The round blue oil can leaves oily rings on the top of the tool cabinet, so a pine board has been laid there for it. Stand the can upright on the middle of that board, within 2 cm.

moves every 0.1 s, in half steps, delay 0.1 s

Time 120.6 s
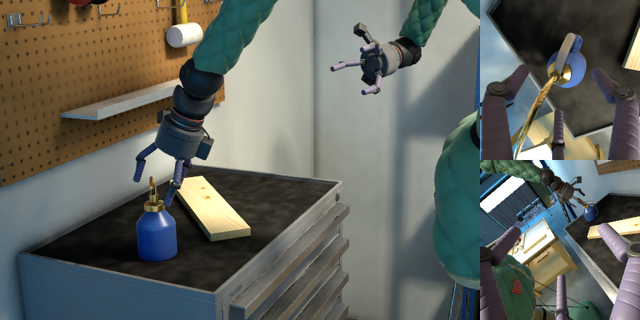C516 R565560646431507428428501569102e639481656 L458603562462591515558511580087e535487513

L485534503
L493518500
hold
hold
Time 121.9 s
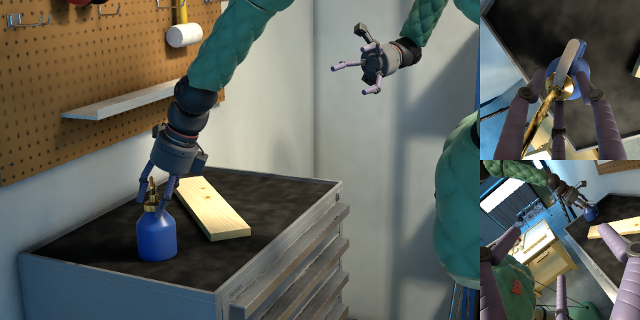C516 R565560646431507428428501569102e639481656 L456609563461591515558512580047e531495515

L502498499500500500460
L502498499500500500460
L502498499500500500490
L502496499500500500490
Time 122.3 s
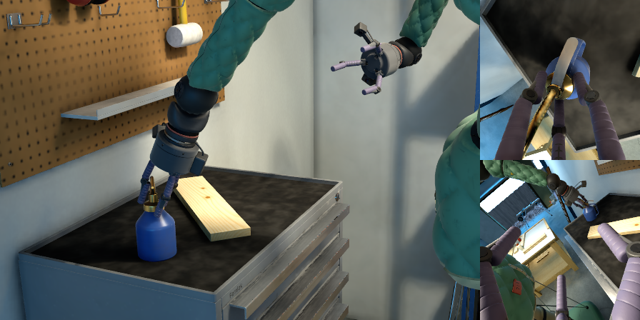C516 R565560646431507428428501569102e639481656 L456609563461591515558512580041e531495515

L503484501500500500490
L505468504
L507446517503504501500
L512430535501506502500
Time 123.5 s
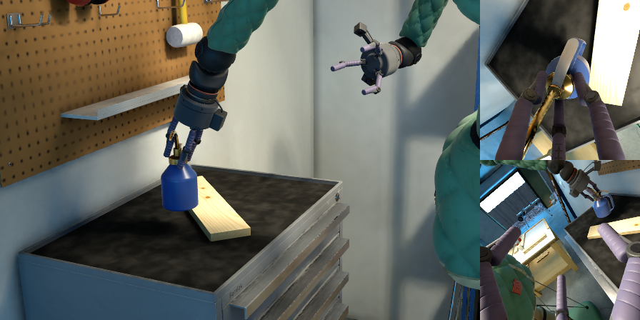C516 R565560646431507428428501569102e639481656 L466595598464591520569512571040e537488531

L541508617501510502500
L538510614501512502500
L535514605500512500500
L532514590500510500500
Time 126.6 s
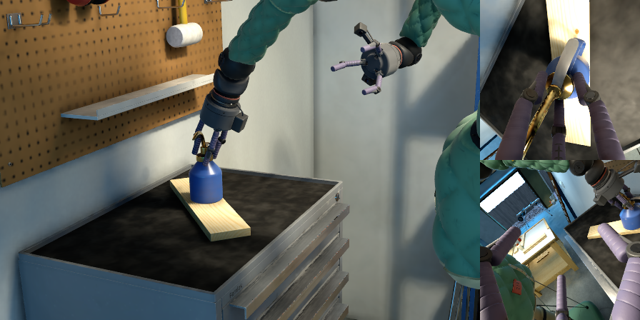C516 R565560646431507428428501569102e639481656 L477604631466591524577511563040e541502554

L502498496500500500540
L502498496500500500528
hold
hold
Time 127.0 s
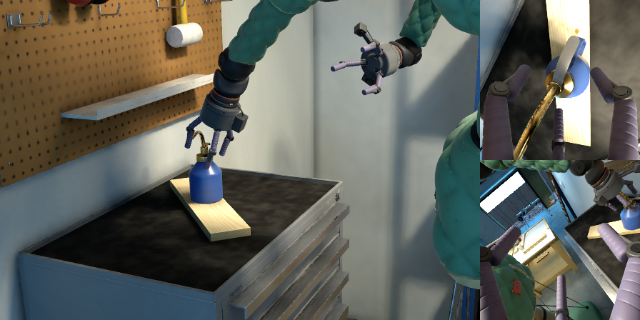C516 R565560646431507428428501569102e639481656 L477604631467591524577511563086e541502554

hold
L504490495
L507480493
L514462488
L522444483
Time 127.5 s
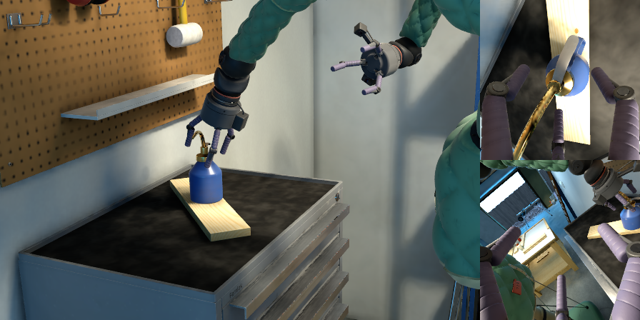C516 R565560646431507428428501569102e639481656 L478603631467591524577511563087e541502554

L529426475
L536412471
L541406465
L548404460
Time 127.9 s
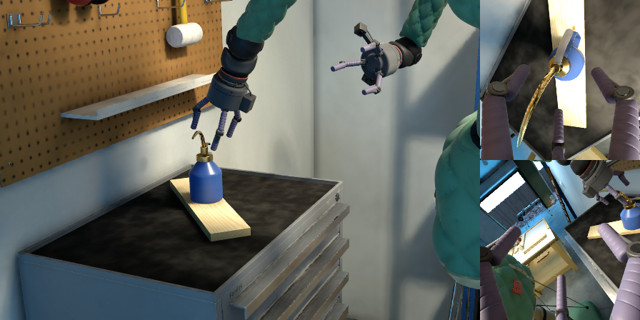C516 R565560646431507428427501569102e639481656 L483591627466591525577511563087e544491550

L553410454
L559416448
L563428443
L565440439
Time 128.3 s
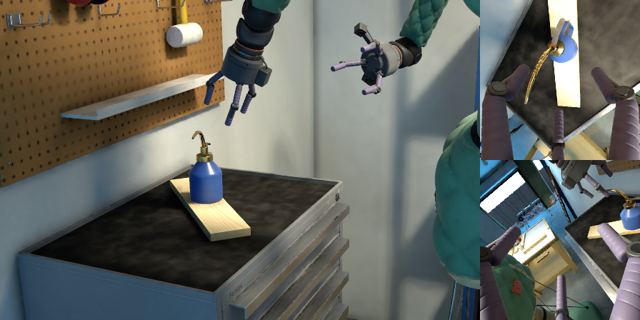C516 R565560646431507428427501569102e639481656 L492575619466591525577511563087e550476541

L558456444
L548470453e531470460
L531484467e519486475
hold
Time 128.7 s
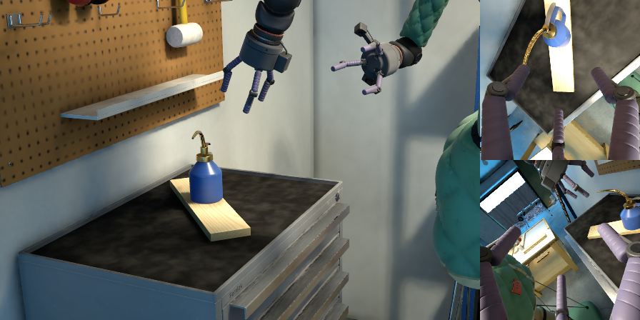C516 R565560646431507428427501569102e639481656 L501568611466591525577511563087e557466531

hold
hold
hold
L502496496
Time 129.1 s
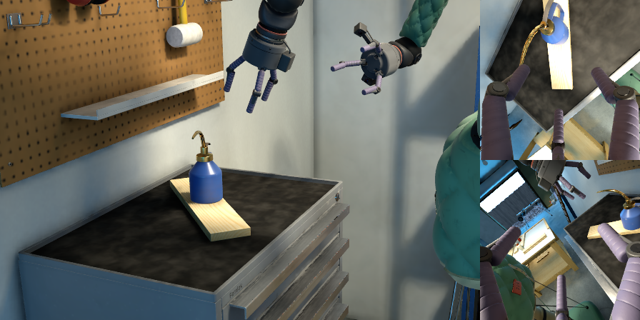C516 R565560646431507428427501569102e639482656 L502568610466591524577511563087e558465529

hold
hold
hold
hold
hold
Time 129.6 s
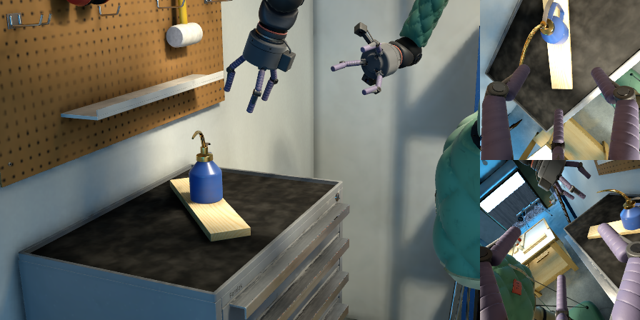C516 R565560646431507428428501569102e639481656 L503568610467591524577511563087e559465529

hold
hold
hold
hold
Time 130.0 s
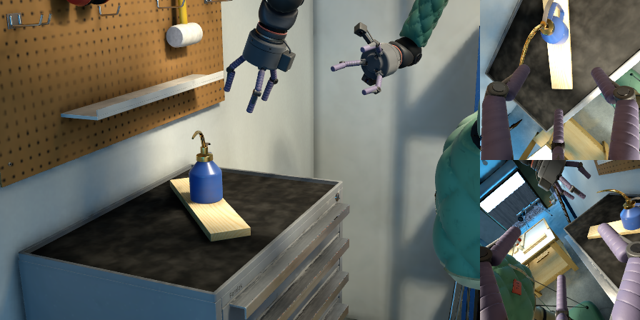C516 R565560646431507428428501569102e639481656 L502568610467591524577511563087e559465529

done
